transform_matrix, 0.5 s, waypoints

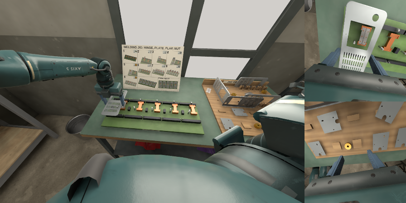R 96 -679 99, 0 9 -100, -44 -89 -8, 71. L 532 -10 92, 0 0 -100, -51 -86 0, 85. Base. Head -25 46. Camera 102 -34 491, 63 -30 -72, -43 -90 0
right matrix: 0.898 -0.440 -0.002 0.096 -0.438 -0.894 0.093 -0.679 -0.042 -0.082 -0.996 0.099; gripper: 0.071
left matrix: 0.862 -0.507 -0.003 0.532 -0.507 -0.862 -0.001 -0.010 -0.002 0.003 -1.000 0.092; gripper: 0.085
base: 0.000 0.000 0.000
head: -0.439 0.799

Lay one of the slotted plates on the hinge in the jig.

right matrix: 0.870 -0.493 -0.003 0.058 -0.493 -0.870 -0.016 -0.767 0.005 0.015 -1.000 0.064
left matrix: 0.862 -0.507 -0.003 0.532 -0.507 -0.862 -0.001 -0.010 -0.002 0.003 -1.000 0.093; gripper: 0.074
